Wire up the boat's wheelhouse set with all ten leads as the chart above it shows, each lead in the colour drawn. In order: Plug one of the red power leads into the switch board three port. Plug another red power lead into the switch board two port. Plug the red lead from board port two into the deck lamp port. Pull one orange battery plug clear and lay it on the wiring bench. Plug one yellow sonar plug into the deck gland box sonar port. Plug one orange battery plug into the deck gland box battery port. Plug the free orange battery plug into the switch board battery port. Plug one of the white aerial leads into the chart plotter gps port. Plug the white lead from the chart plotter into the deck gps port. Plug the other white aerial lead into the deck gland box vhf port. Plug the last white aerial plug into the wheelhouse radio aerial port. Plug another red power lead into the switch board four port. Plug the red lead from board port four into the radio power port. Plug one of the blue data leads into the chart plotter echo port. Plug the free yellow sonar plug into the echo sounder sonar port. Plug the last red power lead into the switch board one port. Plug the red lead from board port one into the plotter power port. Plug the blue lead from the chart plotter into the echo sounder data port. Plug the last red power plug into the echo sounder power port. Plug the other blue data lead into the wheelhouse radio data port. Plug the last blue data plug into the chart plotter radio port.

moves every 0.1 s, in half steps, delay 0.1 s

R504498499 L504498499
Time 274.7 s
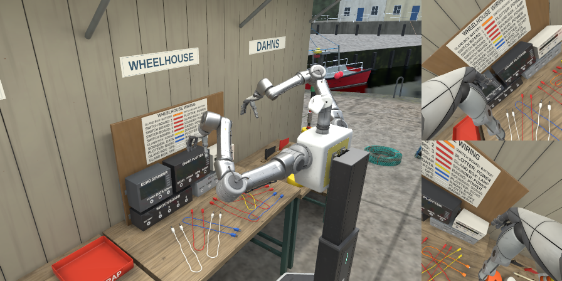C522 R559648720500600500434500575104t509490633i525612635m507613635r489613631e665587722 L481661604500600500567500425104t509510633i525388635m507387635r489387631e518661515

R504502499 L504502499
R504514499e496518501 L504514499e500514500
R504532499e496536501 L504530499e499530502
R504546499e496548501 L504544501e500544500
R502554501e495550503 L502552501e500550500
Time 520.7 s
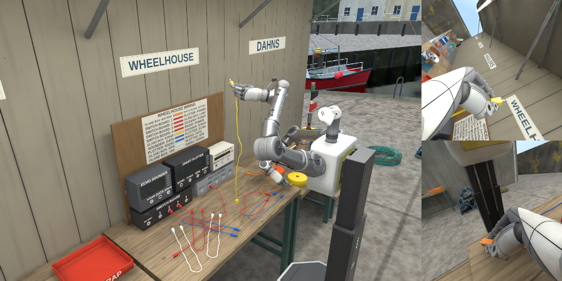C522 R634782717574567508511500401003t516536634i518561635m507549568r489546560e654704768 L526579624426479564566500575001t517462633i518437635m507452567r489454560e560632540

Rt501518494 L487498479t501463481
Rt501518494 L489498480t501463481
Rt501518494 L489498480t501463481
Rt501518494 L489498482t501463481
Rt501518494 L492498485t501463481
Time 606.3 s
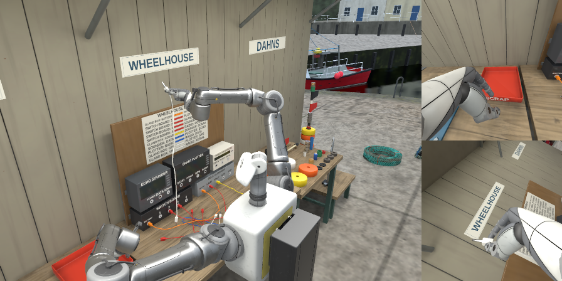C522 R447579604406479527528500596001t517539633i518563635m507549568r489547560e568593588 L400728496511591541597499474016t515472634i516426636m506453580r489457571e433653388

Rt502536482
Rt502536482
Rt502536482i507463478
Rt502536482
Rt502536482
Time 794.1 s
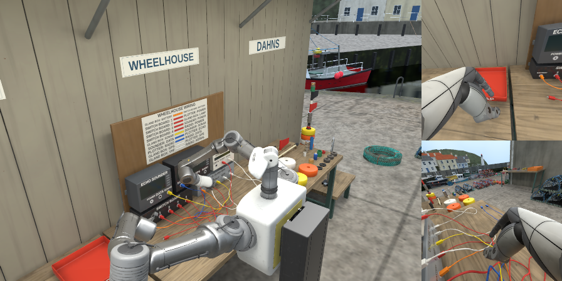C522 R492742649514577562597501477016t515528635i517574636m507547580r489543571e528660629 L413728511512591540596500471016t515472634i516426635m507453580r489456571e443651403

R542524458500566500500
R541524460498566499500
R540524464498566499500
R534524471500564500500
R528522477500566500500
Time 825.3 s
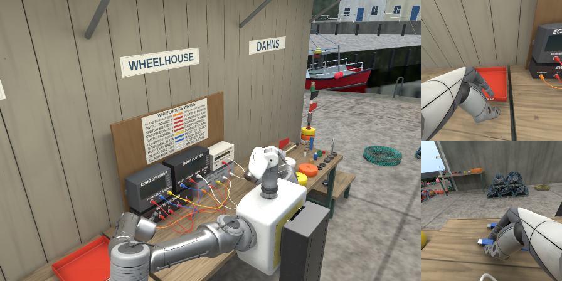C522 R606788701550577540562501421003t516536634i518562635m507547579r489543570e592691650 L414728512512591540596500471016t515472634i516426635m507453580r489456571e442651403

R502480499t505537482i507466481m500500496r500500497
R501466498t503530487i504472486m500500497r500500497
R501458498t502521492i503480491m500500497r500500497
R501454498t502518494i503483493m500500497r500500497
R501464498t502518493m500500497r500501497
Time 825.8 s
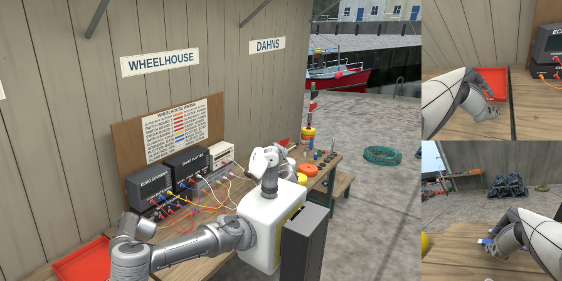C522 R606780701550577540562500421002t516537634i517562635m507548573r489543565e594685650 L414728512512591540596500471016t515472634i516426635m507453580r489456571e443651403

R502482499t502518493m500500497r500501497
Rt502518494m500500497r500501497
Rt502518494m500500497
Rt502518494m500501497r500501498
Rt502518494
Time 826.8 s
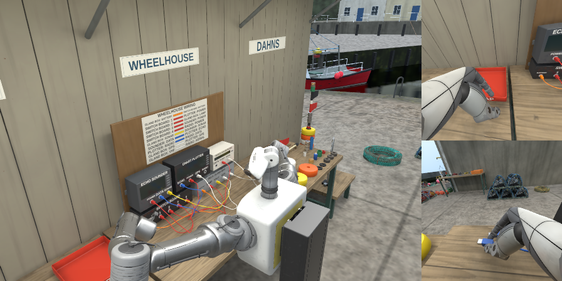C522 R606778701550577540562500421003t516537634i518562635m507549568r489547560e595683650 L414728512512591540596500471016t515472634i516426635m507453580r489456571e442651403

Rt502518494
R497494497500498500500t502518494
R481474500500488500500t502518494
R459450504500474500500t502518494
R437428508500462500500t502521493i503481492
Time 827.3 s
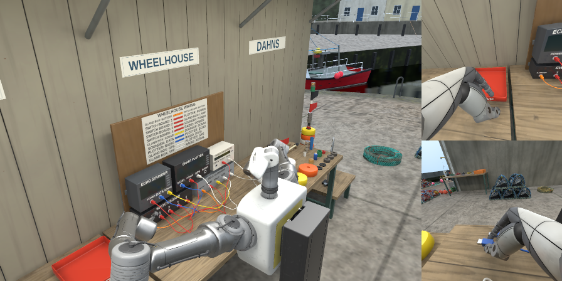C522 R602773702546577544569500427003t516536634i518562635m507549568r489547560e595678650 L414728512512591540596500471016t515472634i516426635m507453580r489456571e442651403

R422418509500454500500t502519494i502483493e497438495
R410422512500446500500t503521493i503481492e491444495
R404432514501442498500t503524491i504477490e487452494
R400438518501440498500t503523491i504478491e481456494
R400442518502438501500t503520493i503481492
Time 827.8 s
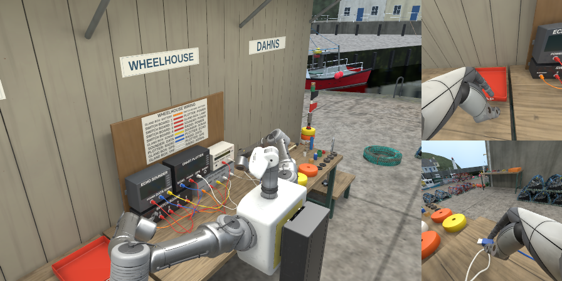C522 R577754707520577561595500469002t516537634i519562635m507549568r489547560e594663648 L414728512512591540596500471016t515472634i516426635m507453580r489456571e442651403

R402446514502436501500t502519494i501482493r500500499
R407448509500436500500t503522492i502479491
R415454505500436500500t503520493i503481492
R418460502502436501500t503524491i504477490
R420464503502434501500t504528488i501473486
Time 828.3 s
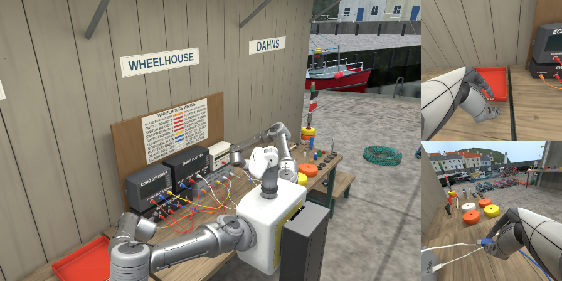C522 R551741710483577562596500526002t516537634i521562635m507549568r489547560e596653645 L414728511512591540596500471016t515472634i516426635m507453580r489456571e443652403

R417470506499436502500t505532486i503469484r500500501
R411490519499444502500t505535483i507467482e487494500
R404510533499452502500t506539480i508464479e458508508
R402526545500460500500t506539480e442522512
R408530547502466501500t506538481e438532512
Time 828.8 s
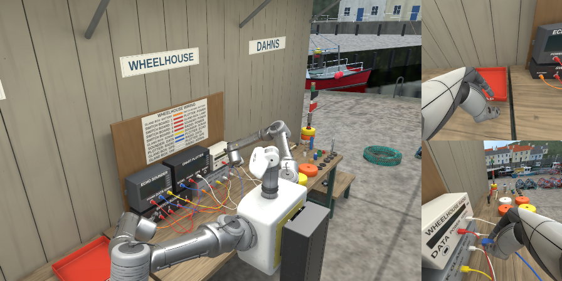C522 R528740714458577548575500566002t516538634i517562635m507549568r489547560e594651645 L414728511512591540596500471016t515472634i516426635m507453580r489456571e442651403

R434530538501480502500t506538481e445532510
R462524528t506538481
R485512514499498502500t506538480
R499504504t506538480
Rt505535483i507466481
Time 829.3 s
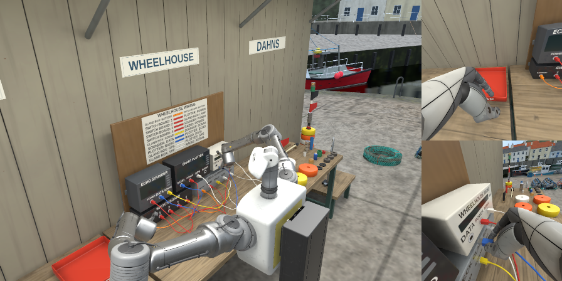C522 R514746722452577542566500575001t516538634i517562635m507549568r489547560e583658647 L414728512512591540596500471016t515472634i516426635m507453580r489456571e443652403

R502500499t504527488i506472486m500500499r500500499
Rt503520493i504480492m500501498r500501498
Rt502517494i503483493m500500499r500501499
R502498501t503518494
Rt503518494m500500501r500499501
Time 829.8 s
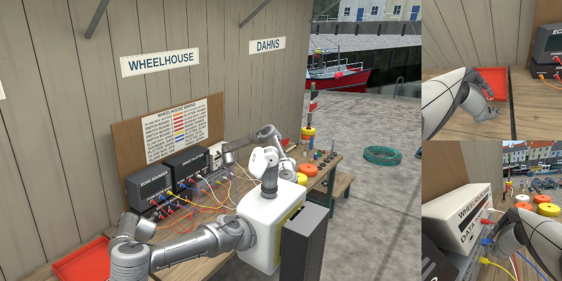C522 R514746722452577542566500575003t516537634i518562635m507549566r489548559e583658647 L414728512512591540596500471016t515472634i516426635m507453580r489456571e443651403

hold
R502500499
hold
hold
R500498500502500501500
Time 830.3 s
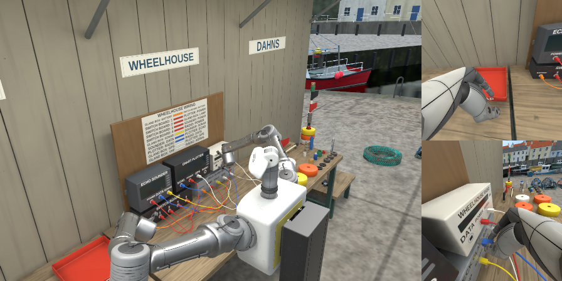C522 R514746722452577542566500575003t516536634i517562635m507549567r489547560e582658647 L414728512512591540596500471016t515472634i516426635m507453580r489456571e443651403

R494496505504502501500
R491496510505504504500
R488498513505504504500
R487500515503504503500
R488498511
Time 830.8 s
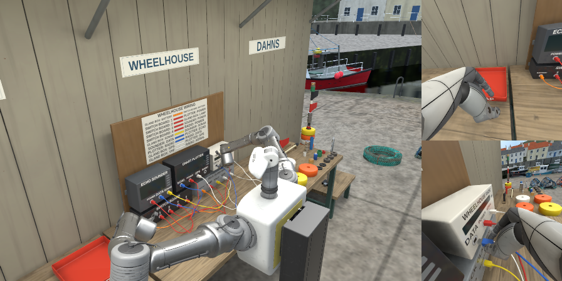C522 R511746725451574546568499573003t516536634i517562635m507549567r489547560e579660647 L414728512512591540596500471016t515472634i516426635m507453580r489456571e443651403

R489496509502502501500
R494496506
R494496505t503520493i503481492
R493500504t503524491i504477490
R493500504t504528488i505473487
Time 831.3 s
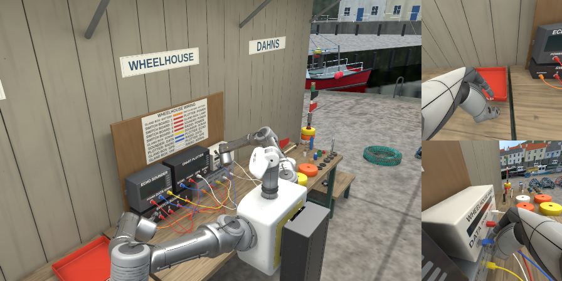C522 R510746727451574547569499573003t516537634i517562635m507549567r489547560e576661648 L414728511512591540596500471016t515472634i516426635m507453580r489456571e442651403

Rt504527489i505474488
Rt504527489i503473487
Rt505531486i505469484
Rt505532485
Rt504525490i505476489r500501499
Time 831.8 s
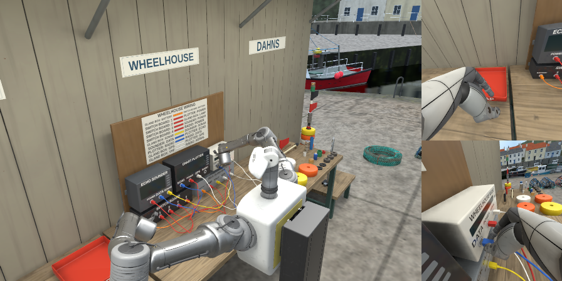C522 R509746727452574547569499573002t516537634i517562635m507549567r489547560e576661648 L414728511512591540596500471016t515472634i516426635m507453580r489456571e443651403

Rt503517494i503483493
Rt503517494
Rt503517494r500500501
Rt503517494i503482493
R499498502
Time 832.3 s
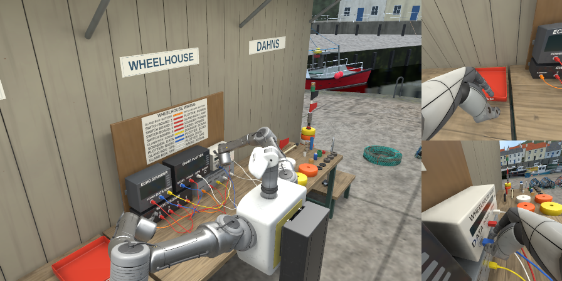C522 R509746727452574547569499573003t516537634i517562635m507549567r489547560e576661648 L414728511512591540596500471016t515472634i516426635m507453580r489456571e443651403

R496500505
R492500506t503518494
R489500507t503522492i504477490r500499500
R491500510t504526490i505473488
R491500508t504530487i505470485
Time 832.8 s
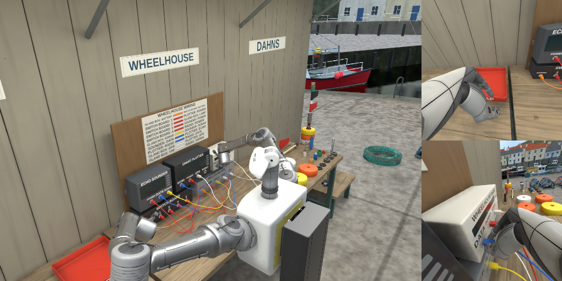C522 R508746729452574547569499572002t516537634i521562635m507549567r489547560e574663648 L414728511512591540596500471016t515472634i516426635m507453580r489456571e442651403

Rt505534484i503466481
R494500505t506538481i506464479
Rt506539481
Rt506538481
Rt506538481i508464479
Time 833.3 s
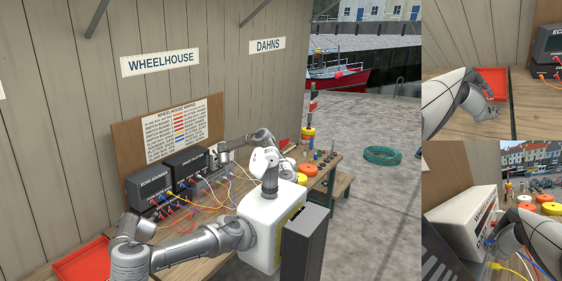C522 R507746729452574547569499573002t516537634i517561635m507549567r489546560e574663648 L414728511512591540596500471016t515472634i516426635m507453580r489456571e442651403

Rt506538481
Rt504526489i505475488
R500500500t501506498i501494498
Rt500499500i500501500
R500500500
Rt500499500
R503498497i500500499
R506498495500498500500t500497500i500503500
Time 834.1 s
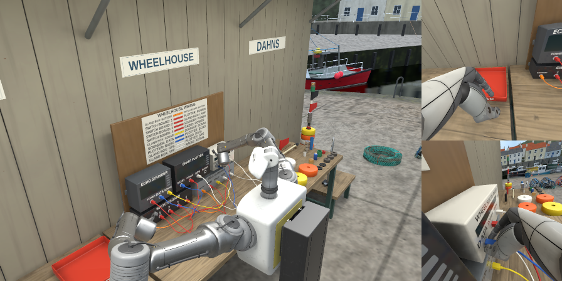C522 R506746729452574547569499573006t516535634i517564635m507549567r489546560e574663648 L413728512512591540596500472016t515472634i516426635m507453580r489456571e443651403

R511500491498498499500t500496500i500504500
R515500486496498499500
R520500483497498497500m500499505r500498504
R520500483497496497500t500502500i499499500m499498513r500497511
R517500486t501504500i500497500
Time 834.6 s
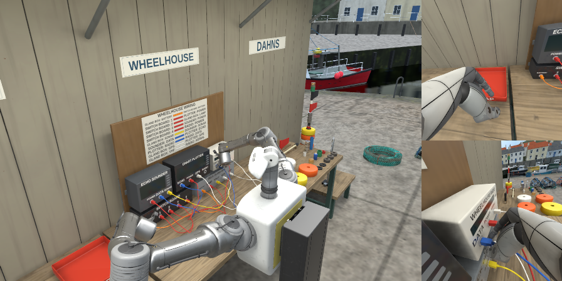C522 R510746727452575545567499574011t515531634i517568635m507548570r489545562e578661648 L414728511512591540596500471016t515472634i516426635m507453580r489456571e443652403

R512498489498498499500
R506498494t500504500i500496500
R503498497498500499500i500496500
Rt500503500i500496500
R501498498t500503500i500496500
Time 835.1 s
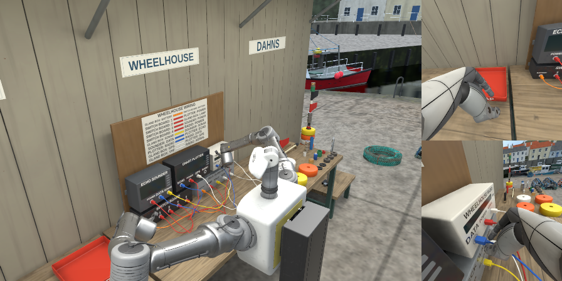C522 R512747725452577543566500575003t516536634i517563635m506547580r489543571e580660648 L414728512512591540596500471016t515472634i516426635m507453580r489456571e443651403

Rt500503500i500496500
Rt500503500i500496500
Rt500503501i500500499
Rt501503501i500501500
R498500501t500506498i501492498
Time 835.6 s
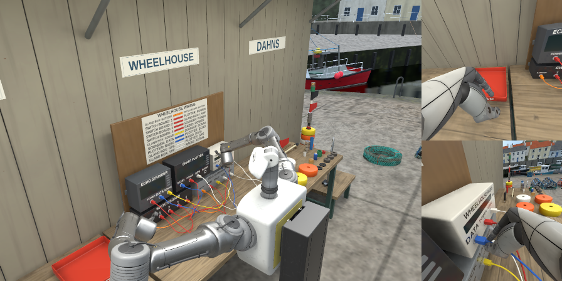C522 R512747725452577543566500575000t517539634i517560636m506547580r489543571e580660648 L414728512512591540596500471016t515472634i516426635m507453580r489456571e443651403

R494500505t501513495i503483495m500500496r500500497
R491500508t501512495
R488500511t501515495i503483494r500500497
R484500510t502518493i503481492m500500497r500500497
R484500510t502521492i504479491m501500497r500500497
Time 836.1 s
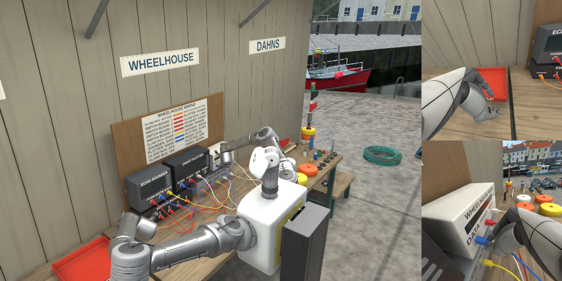C522 R511747726452577543567500575000t517540634i518558636m506547576r489543568e578661648 L414728511512591540596500471016t515472634i516426635m507453580r489456571e442651403

Rt503524490i505476489m501500497r500500497
Rt503527489i505474487m500500497r500501497
Rt503528488i505472486m500500497r500501497
Rt503528488m500500497r500501497
R488500507t503527489i505474487
R494500505t501516493i502486493m500500502r500499502
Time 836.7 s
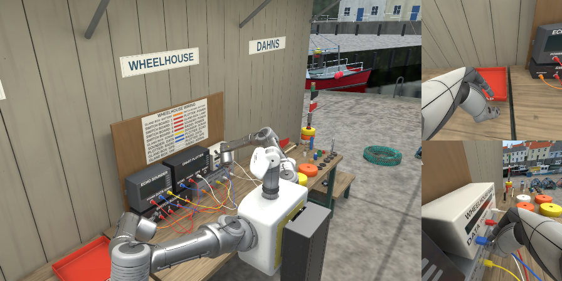C522 R511747726453577543567500574000t517540634i518557635m507547571r489545562e578662648 L414728511512591540596500471016t515472634i516426635m507453580r489456571e442651403

R498500501t499498499i500505499m500500506r500499506
R498500499t498489500i498515500m500500505
Rt498487501i499517501r500499506
R500498500t498487501i499516501m500500502r500500505
R507494498t499495500i499506500m500500502r500500503
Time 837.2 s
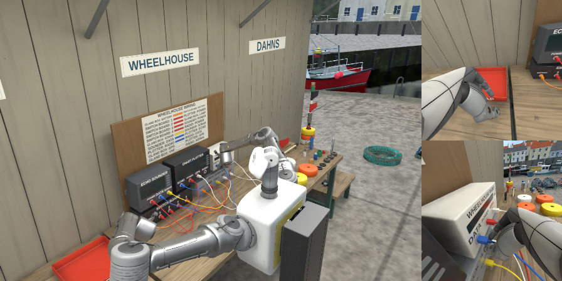C522 R510747726452577542566500575014t515530634i517572636m507547576r489543569e578661648 L413728512512591540596500472016t515472634i516426635m507453580r489456571e443651403

R512482493t500499500i499500500m500500502e505488497
R517472486t500501500i500497500m499500502e512478495
R524460476t500501500m499500502
R537456467m500500502
R556456454500506500500m500500502
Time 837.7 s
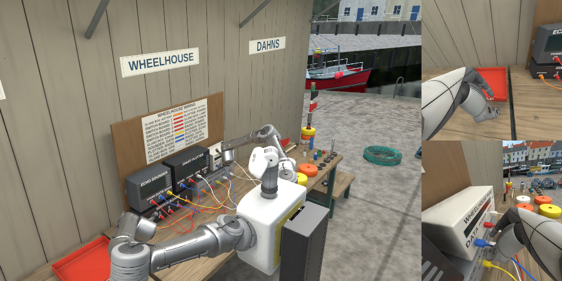C522 R514741723452576543566500575017t515527634i516574636m506547579r489543571e586655646 L414728512512591540596500471016t515472634i516426635m507453580r489456571e443652403

R571466446500516500500
R587488443500536500500
R594512445500552500500e511494497
R595532450498560499500e491506503
R595544450499564498500
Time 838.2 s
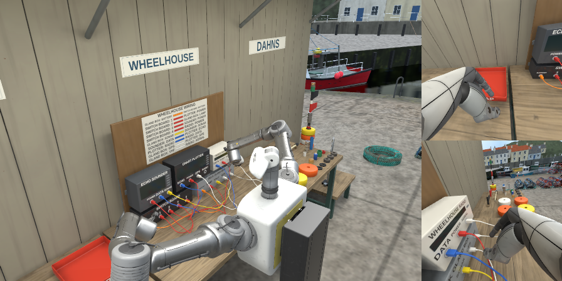C522 R535738710465576555585501553017t515528634i516574636m507547580r489543571e595651645 L414728511512591540596500471016t515472634i516426635m507453580r489456571e442651403

R597550450499564498500
R599552451500564500500
R599552451500566500500
R599550451499566498500
R598548453499566498500e498532508
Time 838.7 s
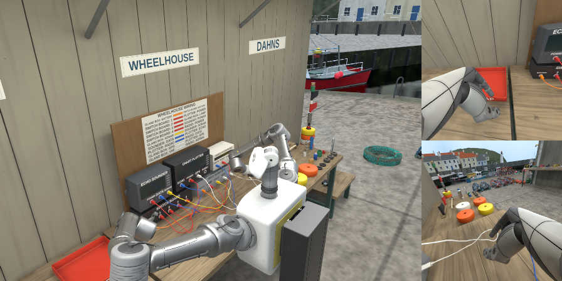C522 R559749699496576565600501504017t515528634i516574636m507547580r489543571e595657646 L414728511512591540596500471016t515472634i516426635m507453580r489456571e442651403

R600548453498566499500
R599548455498566499500
R597552457498564499500
R592562459500560500500
R583568463500554500500
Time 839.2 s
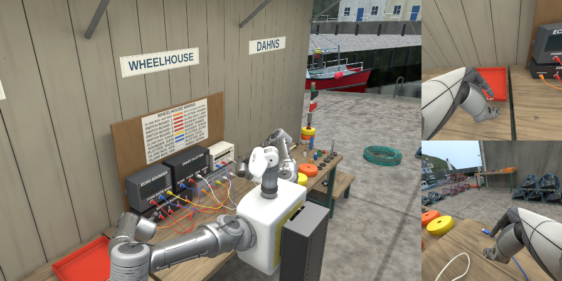C522 R588764685536576554583500444017t515528634i516574636m507547580r489543571e600668648 L414728511512591540596500471016t515472634i516426635m507453580r489456571e443651403

R568564471500544500500
R549548477500532500500
R527524487499516502500
hold
hold
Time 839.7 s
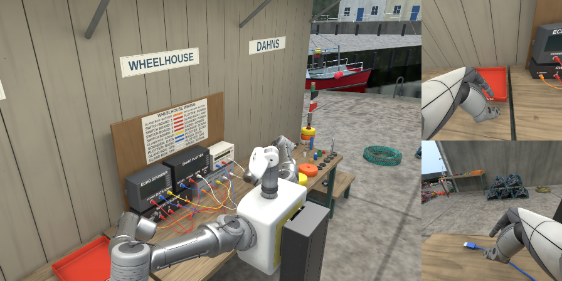C522 R602777679550576541563501423017t515528634i516574636m507547580r489543571e602676648 L414728512512591540596500471016t515472634i516426635m507453580r489456571e442651403

R501498498
R506502502
R519508514
R534516525
R546524535500498500500
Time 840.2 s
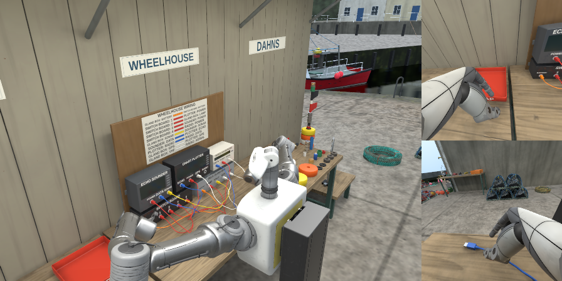C522 R604778681550577541563500423017t515528634i516574636m507547580r489543571e603677648 L414728512512591540596500471016t515472634i516426635m507453580r489456571e442651403

R550528536500496500500
R539530529
R526530518t501502500i500497500
R512526508t501505500i500495500
R504518501t501509500i500495500
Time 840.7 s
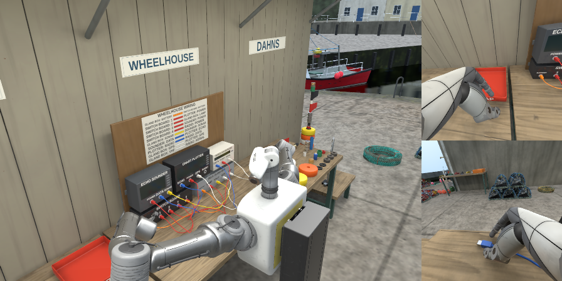C522 R614785689549577541564500424016t515528634i517573636m507547580r489543571e604683648 L414728512512591540596500471016t515472634i516426635m507453580r489456571e442651403

R501508498t501504500i500494500
R501502498t500503500i500494500
Rt500502500i500497500
Rt501513497i502488496m500500498r500500499
Rt503527490i505475489m500500496r500500497
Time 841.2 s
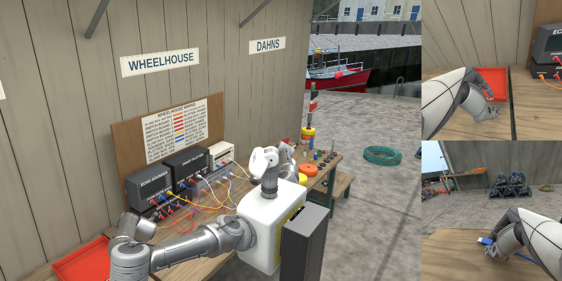C522 R614787689549577542565501424006t516534634i517565636m507547580r489543571e603684649 L414728511512591540596500471016t515472634i516426635m507453580r489456571e442651403

R503500497t505539482i507465481
R503494497t504537483m500500497r500500497e493496502
R502484499t505538481i508465480m500500497r500500497
R501470498t503533485i506469484m500500497r500500497
R501458498t502525490i504476489m500500497r500500497
